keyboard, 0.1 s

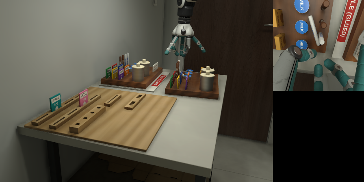R 232 247 1304, -3 100 -2, -43 0 90, 23, tips 0 -19 147, 113 -37 129, 11 16 146, -11 16 147, -112 -36 129. Base. Camera 1174, 0 33 95, 100 -1 0

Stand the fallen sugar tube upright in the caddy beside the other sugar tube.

> r1 s2 e11 x1
